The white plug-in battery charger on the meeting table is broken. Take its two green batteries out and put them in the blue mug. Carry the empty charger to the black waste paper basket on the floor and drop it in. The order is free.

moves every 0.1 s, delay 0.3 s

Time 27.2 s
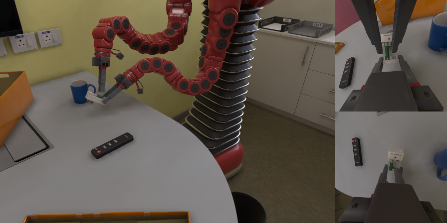C531 R428621490493590458450533580020e459579555 L428631489428547449455524586043e517627526

R498503496499500500500
hold
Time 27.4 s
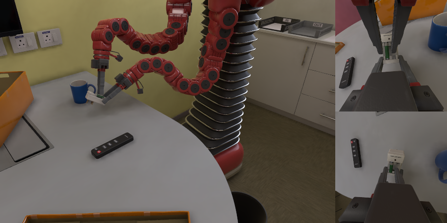C531 R427623489493591458450533580020e460580554 L428631489428547449455524586043e517627526

hold
R499499500
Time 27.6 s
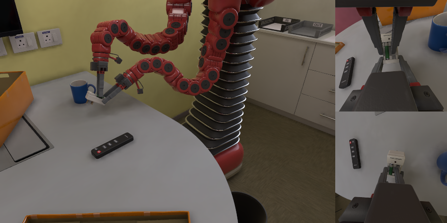C531 R427624488494591458450533580020e460580553 L428631489428547449455524586043e517627526

R499499500499500501480
hold
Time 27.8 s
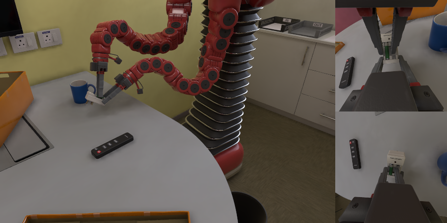C531 R427624488494591458451534580020e460580553 L428631489428547449455524586043e517627526

hold
R500499500500500500500
hold
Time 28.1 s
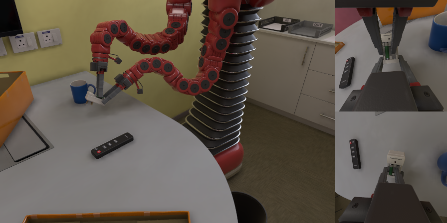C531 R427624488494591458451534580017e460580553 L428631489428547449455524586043e517627526

hold
R501497501
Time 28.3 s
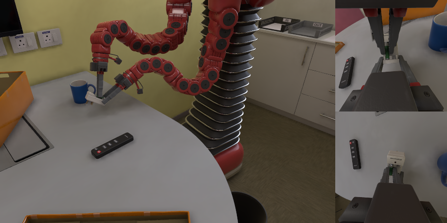C531 R427624488493590458450534580009e460580553 L428631489428547449455524586043e517627526

R502495503e504496500
R504491505e505494502
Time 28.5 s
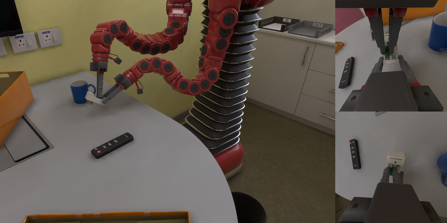C531 R427624488494591458450534580009e460580553 L428631489428548449455524586043e517627526

R505488508
R499484514500500501500
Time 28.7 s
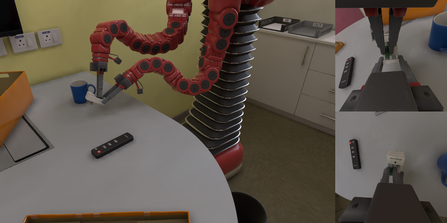C531 R427624488494591458450534580009e460580553 L428631489428547449455524586043e517627526

R489480523
R474477533502501504500
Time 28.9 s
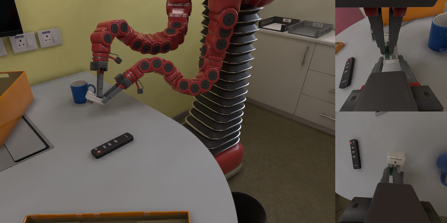C531 R427623489493590458450534580009e461579553 L428630490427546449455524586043e518628526

R461477542504502508500
R452481546506503511500
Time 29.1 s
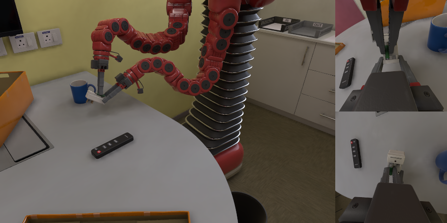C531 R427621491493590458450533580009e460578556 L428631490428547449455524586043e517628526

R446488549507503513500
R446496548508504514500
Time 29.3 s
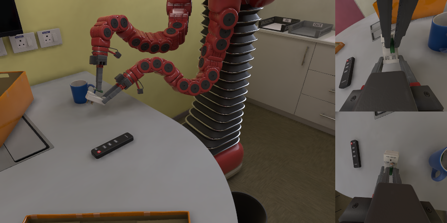C531 R422617496491591459450532581009e457575559 L428631489428547449455524586043e517628526

R449504546508503513500
R457508539506503512500
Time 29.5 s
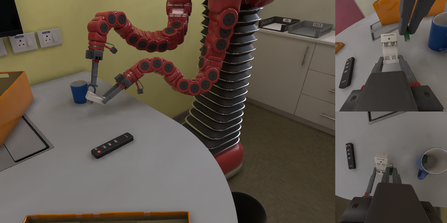C531 R414614504484591462449525582009e454574562 L428631489428547449455524586043e517628526

R468508530504502509500
R480505519503502506500
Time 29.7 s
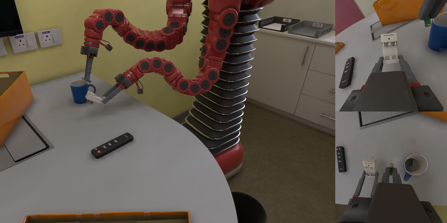C531 R405614512476591467449518584009e452575565 L428631489428547449455524586043e517628526

R491503510
hold
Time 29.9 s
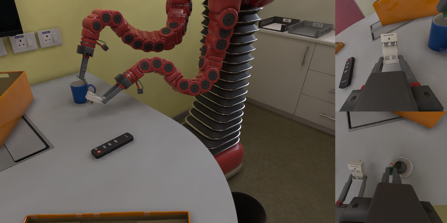C531 R397615519470591470450511586009e450577569 L428631489428547449455524586043e517628526

R500500502
hold
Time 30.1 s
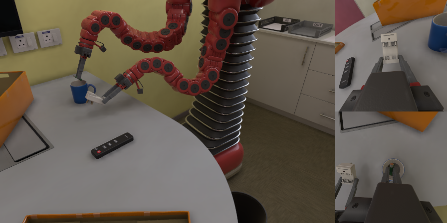C531 R394616522467590472450508586009e450578569 L428631490428547449455524586043e517628526

hold
R502505500501499499500 L505499494500500499500
